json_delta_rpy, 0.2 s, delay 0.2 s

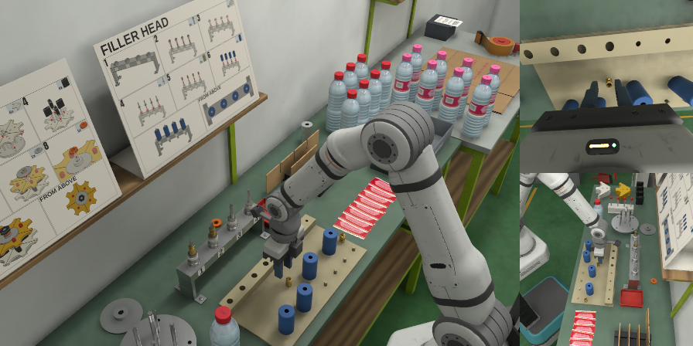R 306 -378 69, 0 0 -100, -79 -61 0, 30. Base. Camera 589 449 1084, -21 -75 -63, -96 27 -1

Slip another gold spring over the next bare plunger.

{}
